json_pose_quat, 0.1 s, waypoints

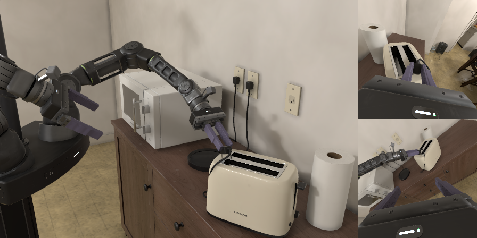R 394 -137 370, 53 60 -60, 51 -79 -33, 110. L 712 88 235, 62 -63 -47, -71 -70 0, 25. Camera 885 -913 708, -29 89 -36, 95 30 -1
{"right": {"position": [0.394, -0.137, 0.370], "rotation": [0.264, -0.876, -0.186, -0.359], "gripper": 0.110}, "left": {"position": [0.712, 0.088, 0.235], "rotation": [0.201, 0.790, -0.331, 0.476], "gripper": 0.025}}

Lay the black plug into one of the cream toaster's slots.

{"right": {"position": [0.394, -0.137, 0.369]}, "left": {"position": [0.709, 0.074, 0.229], "rotation": [0.195, 0.792, -0.323, 0.479], "gripper": 0.000}}
